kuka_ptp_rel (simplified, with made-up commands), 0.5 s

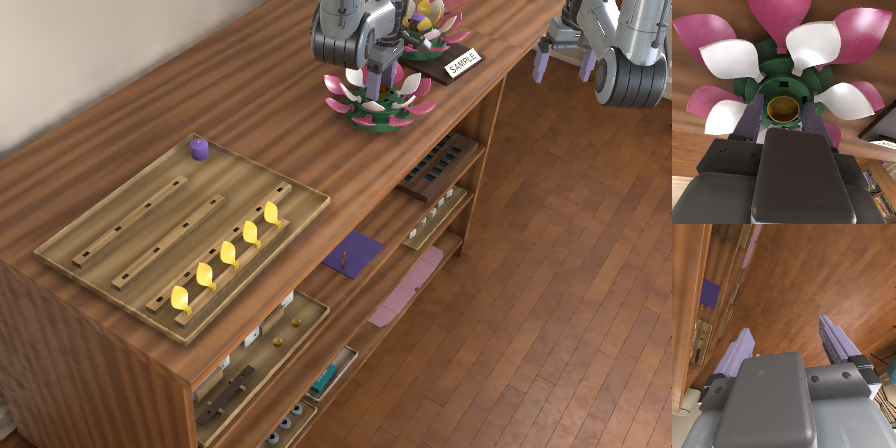R joints -26 -5 10 119 4 -93 -15, 273 -297 176, 0 0 -100, 0 -100 0, 94. L joints 4 -3 -27 73 4 -78 72, 402 64 68, 0 0 -100, 76 -65 0, 56. Torso joints 674. Base. Camera -1085 437 1071, 71 -14 -69, -14 -99 6

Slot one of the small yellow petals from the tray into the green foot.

R: PTP_REL {A1 -0.04, A2 -0.02, A3 0.10, A4 0.06, A5 -0.01, A6 -0.03, A7 -0.09}
L: PTP_REL {A1 -11.20, A2 5.38, A3 1.88, A4 20.76, A5 0.10, A6 -8.69, A7 -2.03}
